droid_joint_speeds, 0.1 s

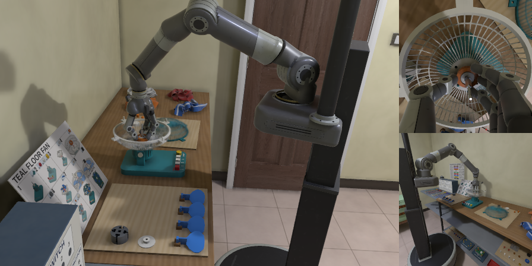R joints -32 59 -35 89 26 53 85, 659 66 157, -1 -5 -100, -48 -88 4, 43, tips 0 -29 175, 30 19 175, 0 38 179, -30 17 174. Torso joints 909. Base. Camera -50 1240 805, 32 -85 -42, -93 -37 6

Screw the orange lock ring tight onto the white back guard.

[-0.23, 0.26, -0.48, -0.10, 0.40, 0.46, 1.69, 0.81, 0.000, -0.038, 0.020, 0.000, 0.021, 0.012, 0.000, 0.021, 0.010, 0.000, 0.021, 0.012, 0.000, 0.000, 0.000, 0.00]
